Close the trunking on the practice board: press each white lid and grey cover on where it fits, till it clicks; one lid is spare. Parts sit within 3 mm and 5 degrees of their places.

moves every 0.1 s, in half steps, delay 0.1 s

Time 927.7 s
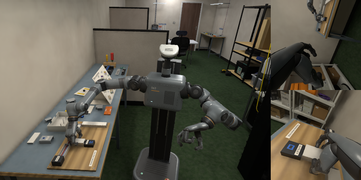C525 R415691460527596493479499402021t518521608i526571609m506546562r486543556e437640571 L568646403477577440597513479035t517489612i527418614m506456575r487460567e660657472

R500500502
R500502502
R500508502
R500510500
R500510500
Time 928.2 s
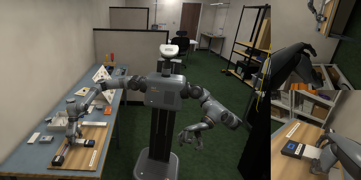C525 R415692460527596493479499402021t518521608i526571609m506546562r486543556e437640571 L568646403477577440597513479035t517489612i527418614m506456575r487460567e660657472

R500510500
R500512500
R500512500t501511497i499489496m500499501r500500501
R500516500t502514496i499487495
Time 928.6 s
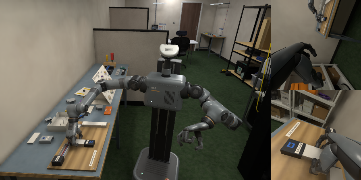C525 R415693460527596493479499402021t518521607i526571609m506546562r486543556e437641571 L568646403477577440597513479035t517489612i527418614m506456575r487460567e660657472

R500520500502500500500t502516495i499485494
R500524500t502518495i499483493
R500528500t502520494i498481492
R500532500502500500500t502522493i498479490
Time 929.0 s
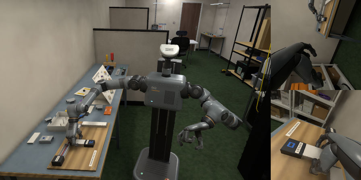C525 R415694460526596493479498402020t518521607i526571608m506545563r486543556e437641571 L569645403477577440597513479035t517489612i527418614m506456575r487460567e660657472

R500536500
R500540500
R500542500
R500548500
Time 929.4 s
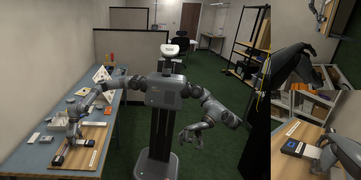C525 R415694460526596492479497402021t518521606i526571608m506545563r486543556e437642571 L569645404477576440597513478035t517489612i527418614m506456575r487460567e660657472

R493508495502500500500
hold
hold
L498500498
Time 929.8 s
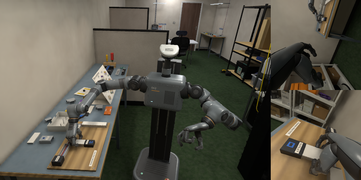C525 R415694460526596493479498402021t518520607i526570608m506545563r486543556e437642571 L568646403477577440597513479035t517489612i527418614m506456575r487460567e660657472

hold
hold
R497504496500500500500 L495502497
hold
hold
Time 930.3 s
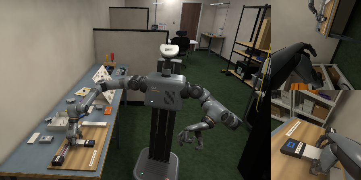C525 R415694460525596494480499402021t517520607i526570608m506545563r486543556e437641571 L568646403477577440597513479035t517489612i527418614m506456575r487460567e660657472

hold
hold
R498502498500500500500
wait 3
R500500500500500500500
hold
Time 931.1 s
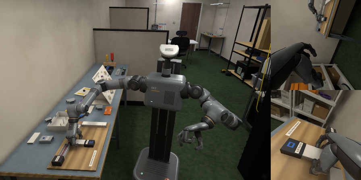C525 R415694460525597494479499402021t517520607i526570608m506545563r486543556e437641571 L568646403477577440597513479035t517489612i527418614m506456575r487460567e660657472

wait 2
Rt502517495i499485493
Rt501505499i500495499
Rt500499500i500501500
Rt500498500
Rt500497500i500502500
Rt500497500i500502500
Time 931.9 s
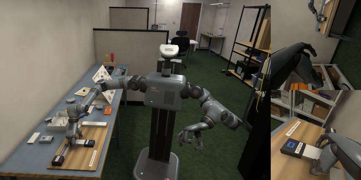C525 R415694460525597494479499402023t517519608i526572609m506545563r486543556e437641571 L568646403477577440597513479035t517489612i527418614m506456575r487460567e660657472

R500502500t500494502i501507501m500499502r500499502
Rt500496502m500500506r500498506
Rt500498500m500499508r500497507
Ri500501500m500500507r500498504
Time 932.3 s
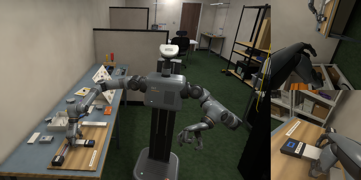C525 R415694460525597494479499402031t517513609i527578610m506544567r487541560e437641571 L568646403477577440597513479035t517489612i527418614m506456575r487460567e660657472

R498496498m500500506r500498504
R495478497498502498500r500500504 L500502502
R491454497496504503500r500500504 L501502504
R485434505496506513500m500500501r500501502 L501502506
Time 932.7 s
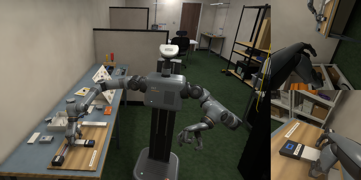C525 R414691459526596493478498402031t517514608i527579610m506544574r487540566e437641571 L568646403477577440597512479035t517489612i527418614m506456575r487460567e660657473

R474422513492510526500 L503502506
R460426517486516537500 L503500504498498498500
R452436516483520544500
R448438517480522546500e520518543 L498500500500500500500
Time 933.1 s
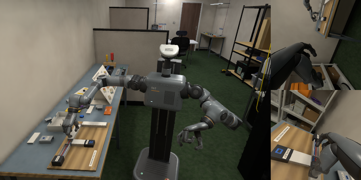C525 R406675462504599484471486405031t517514608i527579610m506544575r487540567e438633578 L568646404478576439597512479035t517489612i527418614m506456575r487460567e660657473

R445434522478524547500e526546542
R443426534479526544500 L500500500
R445418546481526540500
R449414558482528534500
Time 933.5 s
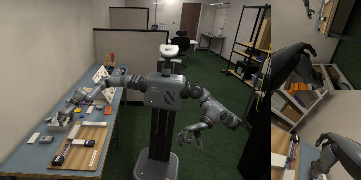C525 R394659468468590472463461416031t517514608i527579610m506544575r487540567e443640586 L568646404478577440597512479035t517489612i527418614m506456575r487460567e660657473

R454414563484528527500
R459414566486526523500
R461414568485526521500
R466414571483526521500
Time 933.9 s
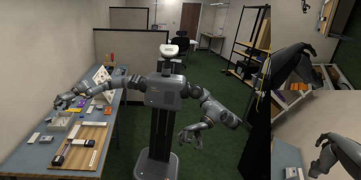C525 R383640482446578470457443430031t517514608i527579610m506544575r487540567e449648592 L568646404477577440597512479035t517489612i527418614m506456575r487460567e660657473

R474412572482524523500
R489416575480522524500e527530516
R501418577480522526500
R511424573480520526500
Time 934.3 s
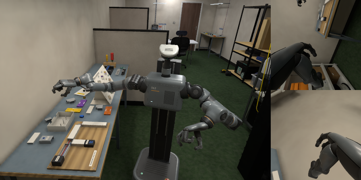C525 R379620499428563471457427447031t517514608i527579610m506544575r487540567e454654595 L568646404478577440597512479035t517489612i527418614m506456575r487460567e660657473

R515434564482516523500
R513450551485510517500
R508466535490506512500
R503484518495504507500
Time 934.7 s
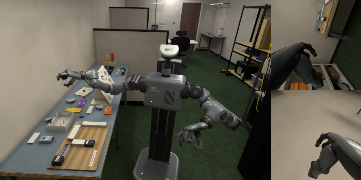C525 R381607512417548472464415461031t517514608i527579610m506544575r487540567e460662596 L568646404478577440597512479035t517489612i527418614m506456575r487460567e660657473

hold
hold
hold
hold
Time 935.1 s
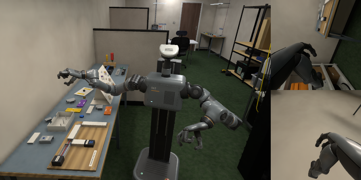C525 R381606513415546473465414463031t517514608i527579610m506544575r487540567e461663596 L568646404478576440597512479035t517489612i527418614m506456575r487460567e660657473

hold
B499500498
B498500491
B496500481
B493500470
R499500504 L496498503 B490500462
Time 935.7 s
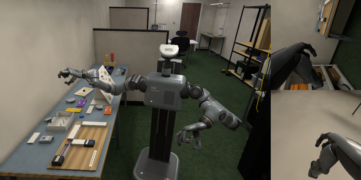C525 R381606518415546475465414463031t517514608i527579610m506544575r487540567e462663599 L565646404476577440597512477035t517489612i527418614m506456575r487460567e659657472

B489500454
B487501447
R500500502 B485501440
L500500500 B483501434
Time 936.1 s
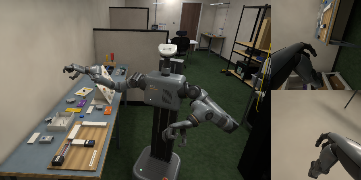C525 R380606547412546486460414468031t517514608i527579610m506544575r487540567e471663617 L547646410468577444593512464035t517489612i527418614m506456575r487460567e649657464

R501498504 B482501429
B481501424
R500500502 L498500500 B480502420
B480502418
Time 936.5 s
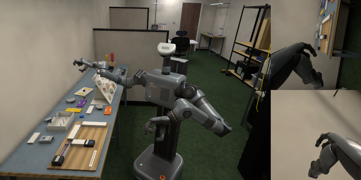C525 R386606593411546505454414477031t517514608i527579610m506544575r487540567e490663642 L521646424458577452583512446035t517489612i527418614m506456575r487460567e632657456

R502500502 B480502418
B479502419
L502500500 B479502419
B480502421
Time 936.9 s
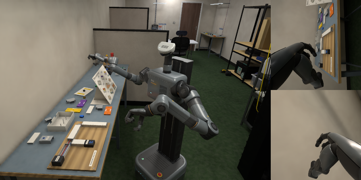C525 R405606644415546526450414489031t517514608i527579610m506544575r487540567e519663665 L494646446447577464567512427035t517489612i527418614m506456575r487460567e610657450

B481502425
B482502429
B483502434
R500498498 L502500498 B485501440
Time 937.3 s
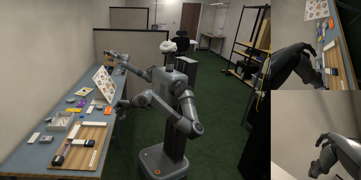C525 R435606686424546545449414501031t517514608i527579610m506544575r487540567e550663680 L475646474440577477548512413035t517489612i527418614m506456575r487460567e588657450

B486501447
B488501454
B490501461
R498500498 L500500498 B493501469
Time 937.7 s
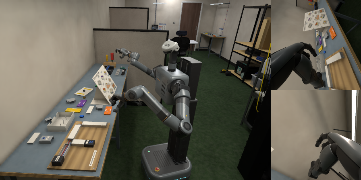C525 R462606711432546557450414510031t517514608i527579610m506544575r487540567e574663687 L466646495437576487533512406035t517489612i527418614m506456575r487460567e574657453

R497500496 B495501477
R497500496 L499502496 B497501486
R497500496 L501502496 B500501493
L502500498 B508501489
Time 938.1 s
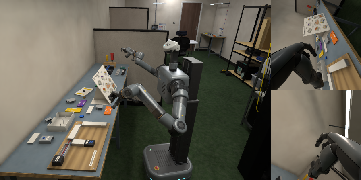C525 R474606720436546562451414513031t517514608i527579610m506544575r487540567e584663688 L463646504436576492527512404035t517489612i527418614m506456575r487460567e567657455

B520500475
R494502501 B533499456
R492504503 L489504504 B544498440
B552497431
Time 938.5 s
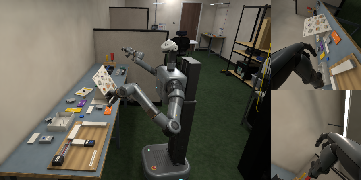C525 R475605725440546566452414516031t517514608i527579610m506544575r487540567e582663687 L453646510435576496521512403035t517489612i527418614m506456575r487460567e553657455

R499502504 B558496424
B559495422
B558495424
B554496431
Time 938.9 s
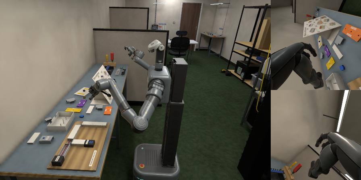C525 R484605744455546577456414525031t517514608i527579610m506544575r487540567e582663685 L417646538436576509501512401035t517489612i527418614m506456575r487460567e505657464

B549496441
B539497452
R504498497 B528498467
R504498497 B515498484
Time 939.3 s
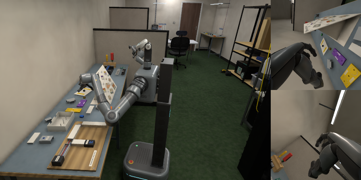C525 R495606760470546583461414533031t517514608i527579610m506544575r487540567e581663683 L392647570439577520482512402035t517489612i527418614m506456575r487460567e465657480

R503496495 L507496493
hold
hold
hold
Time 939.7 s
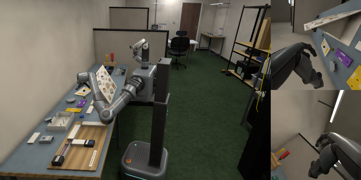C525 R497606762472546584462414534031t517514608i527579610m506544575r487540567e580663683 L389646574439577522480512403035t517489612i527418614m506456575r487460567e458657483

hold
hold
hold
hold
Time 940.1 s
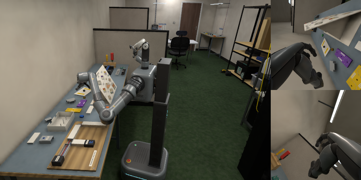C525 R496606762472546584462414534031t517514608i527579610m506544575r487540567e580663683 L388646574440577522480512403035t517489612i527418614m506456575r487460567e459657483

hold
hold
L510510500501496492500 B500500500
L524522498501494482500
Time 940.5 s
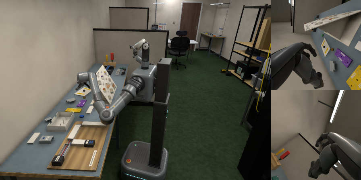C525 R497606762472546584462414534031t517514608i527579610m506544575r487540567e580663683 L388646574439577522480512403035t517489612i527418614m506456575r487460567e459657483

L536536496499490470500
L544544496497486462500
L552552497497482458500
L556556496496480454500
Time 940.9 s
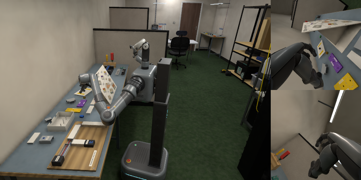C525 R497606762472546584462414534031t517514608i527579610m506544575r487540567e580663683 L396654573455587518490515402035t517489612i527418614m506456575r487460567e461658481

L556560494494478452500
L556560494492478453500
L556560496488478453500
L556562496486478454500
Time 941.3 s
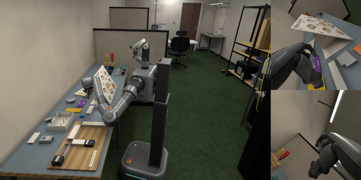C525 R497606762472546584462414534031t517514608i527579610m506544575r487540567e580663683 L409667572485599508511510401035t517489612i527418614m506456575r487460567e465659479

L552562495487480458500
L544562496488482466500
L528556497492488477500
L514544500496494489500
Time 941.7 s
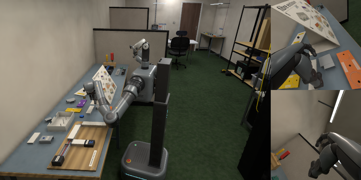C525 R497606762472546584462414534031t517514608i527579610m506544575r487540567e580663683 L422681571516599498527494404035t517489612i527418614m506456575r487460567e467660478

L506524499
L502508500
hold
hold
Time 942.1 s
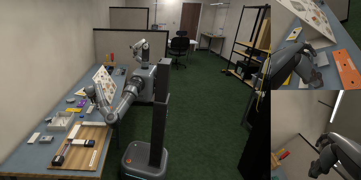C525 R497606762472546584462414534031t517514608i527579610m506544575r487540567e580663683 L424687571521598497529491405035t517489612i527418614m506456575r487460567e469661478

L497512505498502500500
L493528507
L495534505498500500500
L496532503498500500500
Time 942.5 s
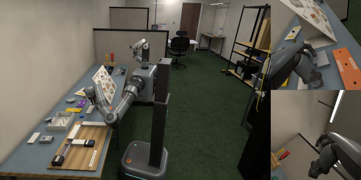C525 R497606762472546584462414534031t517514608i527579610m506544575r487540567e580663683 L423691571521598496528490405035t517489612i527418614m506456575r487460567e468662479

L498524502
L500518500
L500518498
L501516496
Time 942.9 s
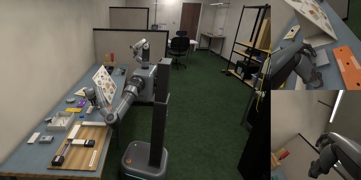C525 R497606762472546584462414534031t517514608i527579610m506544575r487540567e580663683 L423694572520598496528491404034t517489612i527421612m506456575r487460567e469663480

L504514489i500497503
L507514483i500496503
L511514480i500497503
L513516480
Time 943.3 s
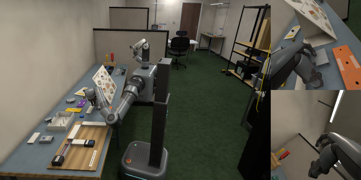C525 R497606762472546584462414534031t517514608i527579610m506544575r487540567e580663683 L423694571520598497528492404036t517489612i527417612m506456575r487460567e470663479

L511516484i500500503
L507514491i500501503
L505508493i500503503
L503502495
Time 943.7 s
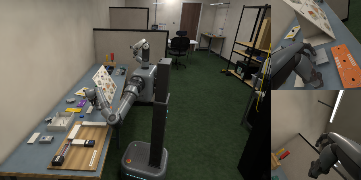C525 R497606762472546584462414534031t517514608i527579610m506544575r487540567e580663683 L424693570520598498529492404036t517489612i527415613m506456575r487460567e472663477

L499498506498502498500i500504502
L491494520502502500500i500504501
L483492531506500499500i500503500
L480492538510500500500i500501499
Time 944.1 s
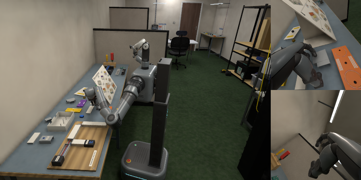C525 R497606762472546584462414534031t517514608i527579610m506544575r487540567e580663683 L423692572520598499528493404034t517489612i527419616m506456575r487460567e470663478

L485496529508500501500i500499498
L491498516504500501500
L497500507
hold
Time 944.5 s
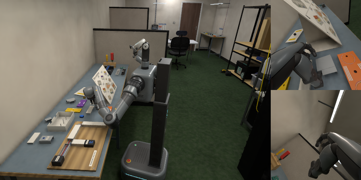C525 R497606762472546584462414534031t517514608i527579610m506544575r487540567e580663683 L420691578520598503528497404035t517489612i527419614m506456575r487460567e467665482

hold
L496506503
L493514505502498502500
L491518506
L493522505
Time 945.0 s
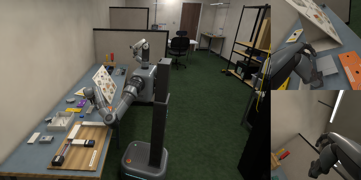C525 R497606762472546584462414534031t517514608i527579610m506544575r487540567e580663683 L419693578519598504528498404035t517489612i527418614m506456575r487460567e467666483

L497520505
L500518502
L504514499
L506508499
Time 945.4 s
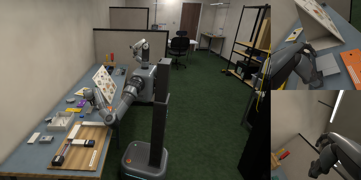C525 R497606762472546584462414534031t517514608i527579610m506544575r487540567e580663683 L418697579519598504529499404035t517489612i527418614m506456575r487460567e467667484

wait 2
L500500500
hold
Lt501498496i500503496
Lt501492495i500508495
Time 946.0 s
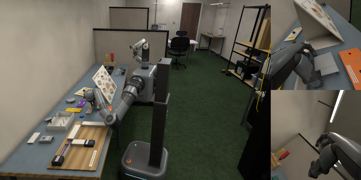C525 R497606762472546584462414534031t517514608i527579610m506544575r487540567e580663683 L419698579519598504529499404035t517488612i527419613m506456575r487460567e468668483

Lt501489496i499512496
Lt500489498i499511499
Lt500494499i500504499m500500499
Lt501486496i499513494m500500497r500500497
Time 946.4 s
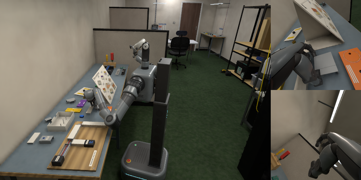C525 R497606762472546584462414534031t517514608i527579610m506544575r487540567e580663683 L419698579519598504529499404025t517482608i526426610m506456575r487460567e468668483

Lt503476492i498522488
Lt504473490i498525486m500500497r500500497
Lt504472490i498526487m500500497r500500497
Lm500500497r500500497
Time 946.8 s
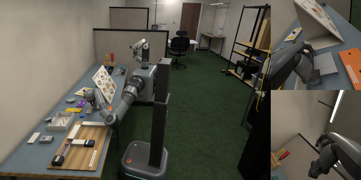C525 R497606762472546584462414534031t517514608i527579610m506544575r487540567e580663683 L419698579519598504529499404023t516481608i526426609m506456572r487460564e468668483

Lt505472489i498526486m500500497r500500497
Lm500500497r500500497
hold
L500498500m500500497r500499497
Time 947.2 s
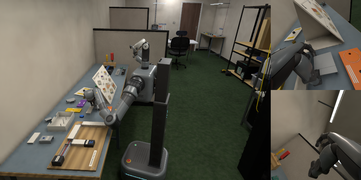C525 R497606762472546584462414534031t517514608i527579610m506544575r487540567e580663683 L419698579519598504529499404023t516481608i526426609m506456568r487460560e468668483

L500480500
L497458494500498500500m500500497
L487442482500488502500r500499499
L470440467500476502500e504484485
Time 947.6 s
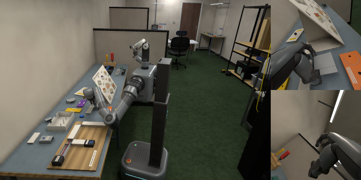C525 R497606762472546584462414534031t517514608i527579610m506544575r487540567e580663683 L418692578519598505530499405023t516481609i526426609m506456565r487459557e467666483

L446458446498464502500e511486482
L427478432496454503500e517488481
L427488419496448503500
L440494411498448502500
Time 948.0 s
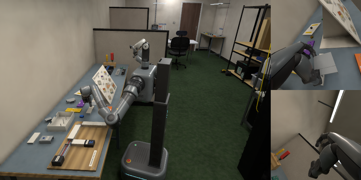C525 R497606762472546584462414534031t517514608i527579610m506544575r487540567e580663683 L406684566515598509557498418023t516481609i526426609m506456564r487458557e469663479

L455494402499448504500
L464494399498446502500
L474494395498446502500
L479494394500448502500
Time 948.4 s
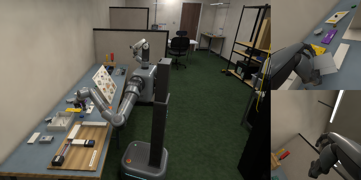C525 R497606762472546584462414534031t517514608i527579610m506544575r487540567e580663683 L396683545509599514584500447023t516481609i526426609m506456564r487458557e479661473

L486494395500448500500
L494494397502448498500
L507494401502446498500
L520494405502448498500
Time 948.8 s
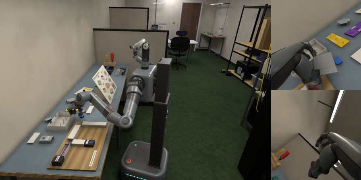C525 R497606762472546584462414534031t517514608i527579610m506544575r487540567e580663683 L393681523503598518599500483023t516481609i526426609m506456564r487458557e491662470

L532500413504452497500
L534508427504456497500
L528520448502468498500
L517528471502482498500
